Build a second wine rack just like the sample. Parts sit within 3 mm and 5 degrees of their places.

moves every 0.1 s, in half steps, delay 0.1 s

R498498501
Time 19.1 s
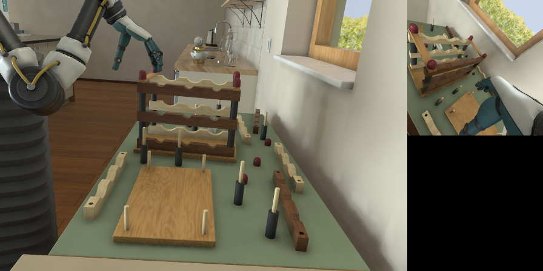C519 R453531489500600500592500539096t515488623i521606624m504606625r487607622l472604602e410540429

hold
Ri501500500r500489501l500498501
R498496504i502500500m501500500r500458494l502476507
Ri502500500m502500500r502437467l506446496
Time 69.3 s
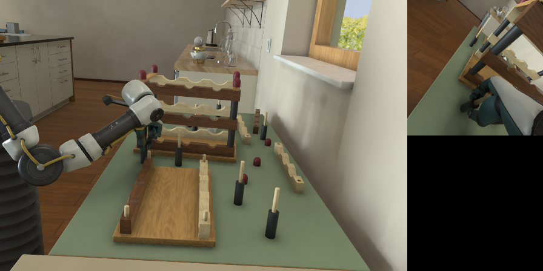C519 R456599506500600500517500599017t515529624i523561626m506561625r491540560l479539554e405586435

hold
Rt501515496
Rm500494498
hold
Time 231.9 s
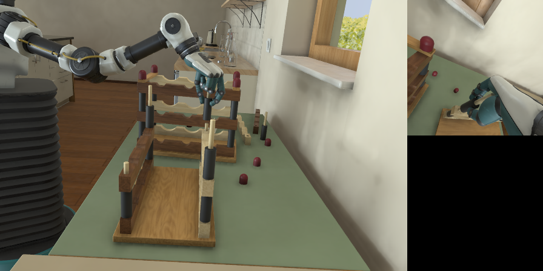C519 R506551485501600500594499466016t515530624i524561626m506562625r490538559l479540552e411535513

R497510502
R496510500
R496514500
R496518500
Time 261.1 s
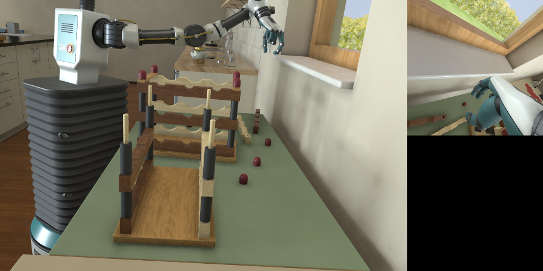C519 R573520619495600499573503432039t515520624i524574626m506574625r490540566l478539559e488510628

B506504529
B503502513
hold
hold
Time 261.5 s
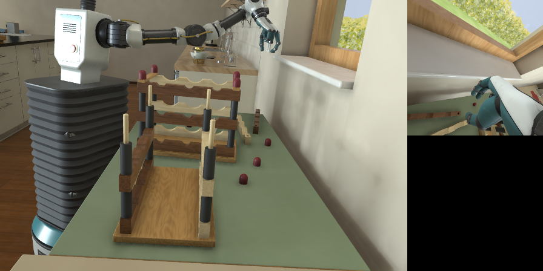C519 R574520636495600498578503437039t515520624i524574626m506574625r490540566l478539559e487510643

hold
hold
R495516508500498500500
R495540512500494500500
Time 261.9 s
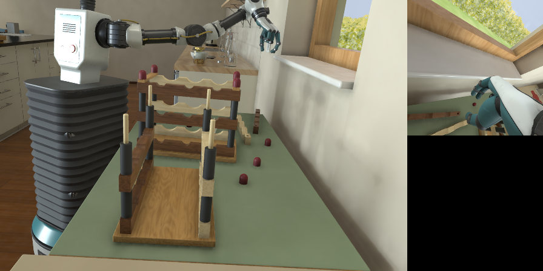C519 R574520636495600499578503437039t515520624i524574626m506574625r490540566l478539559e487510642

R497570518500490500500
R495586526500486500500
R491598531500482500500
R489602532500480500500
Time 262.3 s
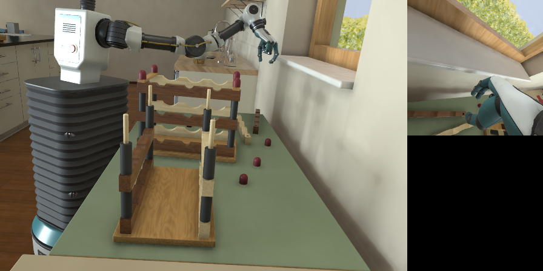C519 R574535640495600498582503443039t515520624i524574626m506574625r490540566l478539559e488523640

R491604531500478500500
R496606528502478499500
R500606523501476497500
R501608518502476496500
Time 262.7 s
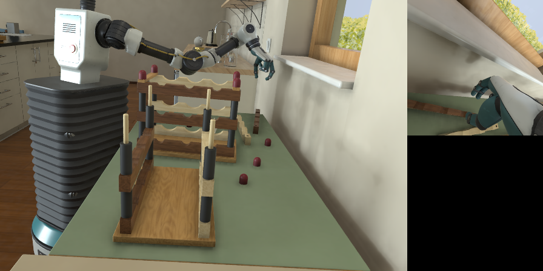C519 R573556646495600497590503456039t515520624i524574626m506574625r490540566l478539559e486541633

R501608513502476496500
R500606512504476495500
R499598510504478495500
R497590507502480496500
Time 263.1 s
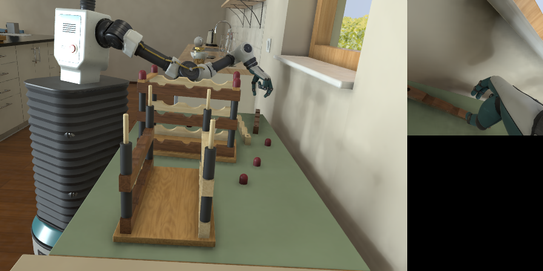C519 R574577649498600498596501471039t515520624i524574626m506574625r490540566l478539559e482552624

R495574503503484498500
R494558501503488498500
R493536500
R495518499502496499500
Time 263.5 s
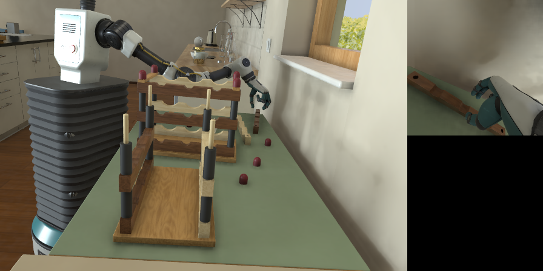C519 R574591650500600500598500481039t515520624i524574626m506574625r490540566l478539559e479559618

hold
R497498499
R497496499
hold
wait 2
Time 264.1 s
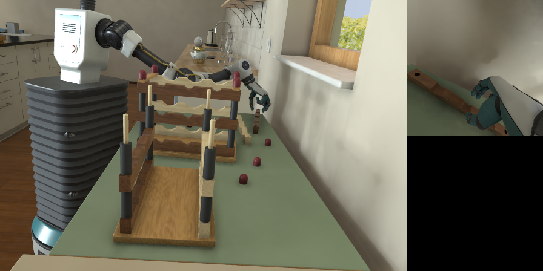C519 R574593650500600500598500482039t515520624i524574626m506574625r490540566l478539559e478560617

hold
R498512497
R498530497499500498500
R497548495
R498552497
R498548497
